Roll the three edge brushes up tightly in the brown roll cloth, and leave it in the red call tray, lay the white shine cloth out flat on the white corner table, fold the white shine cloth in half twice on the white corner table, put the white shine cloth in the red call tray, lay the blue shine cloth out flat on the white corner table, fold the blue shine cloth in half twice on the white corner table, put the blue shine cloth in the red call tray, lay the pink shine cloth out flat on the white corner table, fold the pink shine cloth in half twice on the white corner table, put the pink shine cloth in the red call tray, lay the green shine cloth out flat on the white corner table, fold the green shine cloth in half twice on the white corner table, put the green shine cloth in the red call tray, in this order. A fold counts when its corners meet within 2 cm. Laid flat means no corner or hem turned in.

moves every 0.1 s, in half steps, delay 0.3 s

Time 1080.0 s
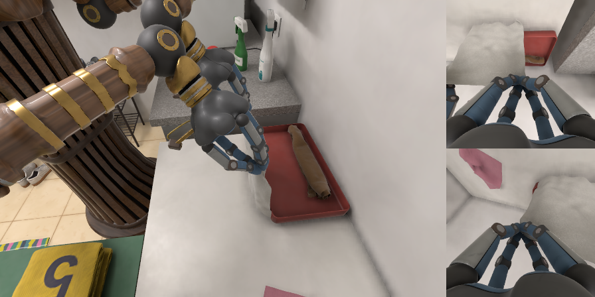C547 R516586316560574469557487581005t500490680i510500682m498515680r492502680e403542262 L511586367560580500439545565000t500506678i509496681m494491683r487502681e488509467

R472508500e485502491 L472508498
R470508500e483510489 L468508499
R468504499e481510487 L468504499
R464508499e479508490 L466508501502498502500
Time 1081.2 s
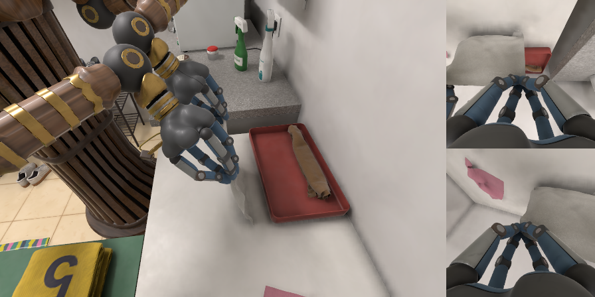C547 R501592314560574469557487581005t500490680i510500682m498515680r492502680e392544256 L496591365559581501439544565000t500506678i509496681m494491683r487502681e488510460

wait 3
R506488506 L506490506
R515480509 L517480509498502500500
R523472512498498500500 L525474512
R527468514 L529470514
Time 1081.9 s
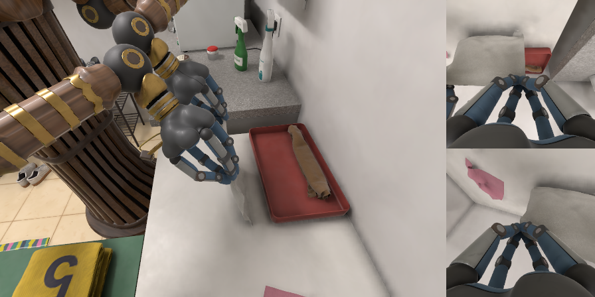C547 R501592314560574469557487581005t500490680i510500682m498515680r492502680e393543256 L496591365559581501439544566000t500506678i509496681m494491683r487502681e488510460

R531466514 L529468512
R531468512 L531468512500500498500
R531468514500500496500 L531470514500500494500e502502520
R531468516501500490500 L531470516499500490500e508520521
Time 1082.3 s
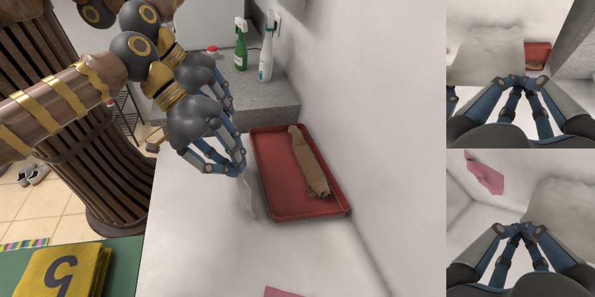C547 R507586316560574469557487581005t500490680i510500682m498515680r492502680e398540259 L502586367559581500439544566000t500506678i509496681m494491683r487502681e488508466

R533470517501500486500 L531470518501500486500e505514516
R533472517501500484500 L533472517501500484500e499496512
R533478517501500484500 L535478517501500484500e497490514
R535484517501500488500 L537486517501500488500e497494512
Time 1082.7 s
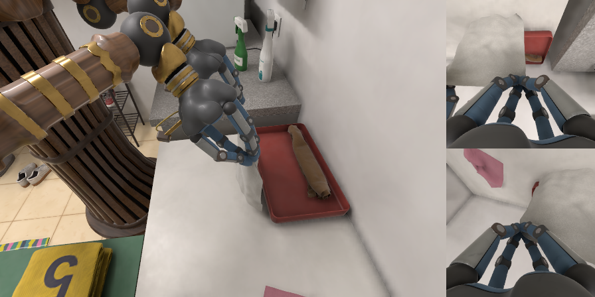C547 R514579319563571470556484581005t500490680i510500682m498515680r492502680e403538262 L509579370563578500441547566000t500506678i509496681m494491683r487503681e488509470

R541492515 L541492515e499500514
R547496514 L547496514
R549500516 L549500516
R547500516 L550500518
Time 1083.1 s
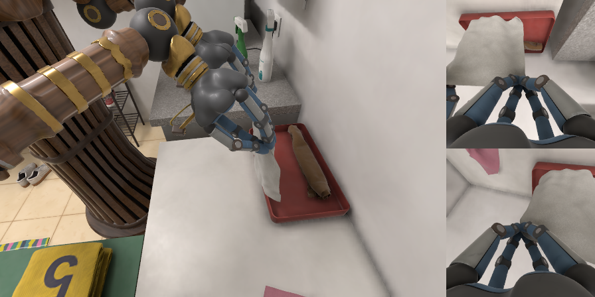C547 R523575322569565470555479581005t500490680i510500682m498515680r492502680e408539265 L518575373570572501446552566000t500506678i509496681m494491683r487503681e487507474

R537500513 L539502513
R525500508e522500518 L527502508500500498500
R512506505e513502511 L512506503
R504514502 L502512502
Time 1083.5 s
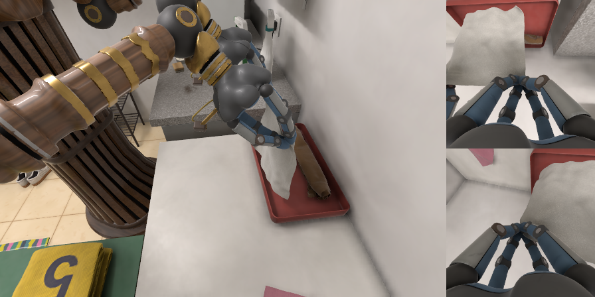C547 R534575325569566470555479581005t500490680i510500682m498515680r492502680e415539271 L529575376570572501446552566000t500506678i509497681m494491683r487503681e488509478

R500524500 L500524500e504510496
R500532500 L502532500
R500536500 L500534502
R500534502 L500536502
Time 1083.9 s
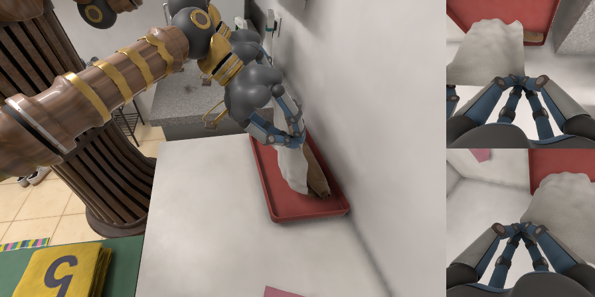C547 R537578326570565470555479581005t500490680i510500682m498515680r492502680e416540272 L532578376570571501446552566000t500506678i509497681m494491683r487503681e488510478

R500526502 L498528502
R498520502 L498520502
R496510502 L498510502
hold
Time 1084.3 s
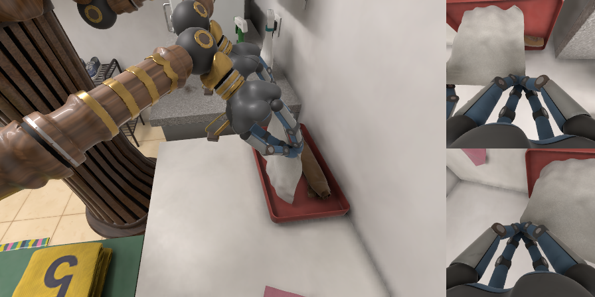C547 R538586326570565470555479581005t500490680i510500682m498515680r492502680e416545272 L533586376570571501446552566000t500506678i509497680m494491683r487503681e490515478

hold
hold
hold
R500498500
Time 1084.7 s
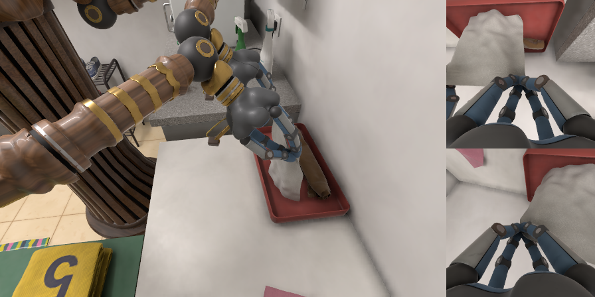C547 R538588326570565470555479581005t500490680i510500682m498515680r492502680e416546272 L533588376570571501446552566000t500506678i509497680m494491683r487503681e490516478

hold
R498498500
hold
hold
